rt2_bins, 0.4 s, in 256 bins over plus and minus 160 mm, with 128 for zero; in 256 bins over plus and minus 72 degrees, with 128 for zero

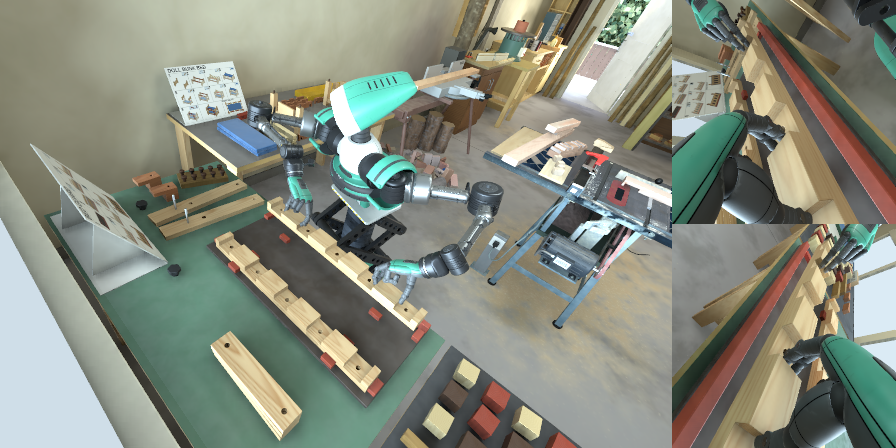R 384 93 107, 35 10 -93, -26 97 0, 76, tips 16 1 125, 24 92 126, 6 92 125, -10 43 56, -22 42 51. L 277 498 110, 35 9 -93, -24 97 0, 76, tips 14 -1 125, 24 -92 126, 6 -92 125, -10 -42 56, -22 -41 51. Base. Camera 830 852 849, -49 -58 -65, -84 52 16

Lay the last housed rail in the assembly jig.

0 126 125 119 128 128 129 94 128 128 128 128 128 128 128 128 128 128 128 128 128 128 128 122 124 120 129 128 129 92 128 128 128 128 128 128 128 128 128 128 128 128 128 128 128 128 128 128
